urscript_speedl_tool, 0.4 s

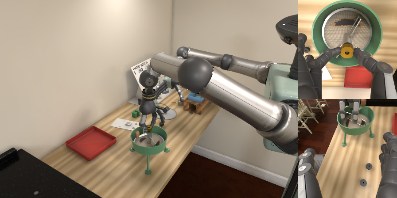R 95 556 1057, -23 48 -84, -96 5 29, 126, tips 0 -75 145, 23 74 147, 0 74 147, -23 74 147. L -4 592 848, -1 100 0, -60 -1 -80, 19, tips 0 19 144, 23 -81 144, 0 -18 146, -23 -78 145. Camera 771, 0 47 88, 100 1 0

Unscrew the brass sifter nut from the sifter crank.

speedl(in_tool([0.000, 0.000, 0.000, 0.00, 0.00, 0.00]), a=5) # right
rq_move(0) # right
set_thumb([0.000, 0.000, 0.000]) # right
set_index([0.000, 0.000, 0.000]) # right
set_middle([0.000, 0.000, 0.000]) # right
set_ring([0.000, 0.000, 0.000]) # right
speedl(in_tool([0.002, 0.000, -0.002, 0.01, 0.01, -2.06]), a=5) # left
rq_move(246) # left
set_thumb([0.000, 0.000, 0.000]) # left
set_index([0.000, 0.009, 0.002]) # left
set_middle([0.000, -0.001, 0.003]) # left
set_ring([0.000, 0.000, 0.000]) # left
